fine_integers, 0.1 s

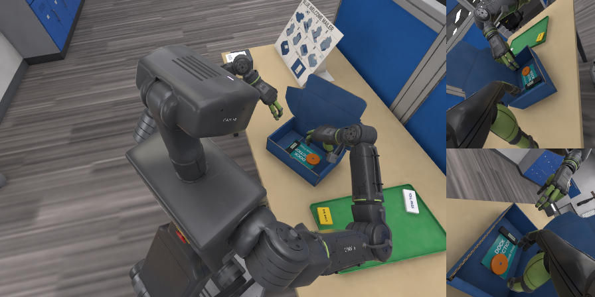R 521 -51 887, 19 2 -98, 0 100 2, 66, tips 15 7 125, 24 88 126, 6 87 126, -10 41 63, -22 40 57. L 494 203 926, 17 0 -99, -17 98 -2, 96, tips 15 12 123, 23 -106 124, 6 -106 125, -10 -40 66, -22 -39 60. Base. Camera -75 -252 1664, 34 48 -81, 75 -66 -7
52090,-5072,88658,82,29476,295,6562,1461,664,12481,2400,8751,12558,599,8701,12569,-993,4118,6342,-2194,3964,5661,49442,20311,92638,-2593,29640,-154,9600,1458,1246,12273,2340,-10606,12417,595,-10604,12539,-969,-4024,6596,-2160,-3915,6015,0,0,0

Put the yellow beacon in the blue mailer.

49859,-8376,90144,1650,29699,237,6655,1471,594,12478,2412,8797,12556,590,8746,12570,-995,4112,6459,-2093,3959,5804,49454,20333,92624,-2594,29641,-152,9600,1463,1257,12270,2333,-10622,12439,601,-10624,12536,-970,-4026,6641,-2094,-3868,6043,5,-6,2
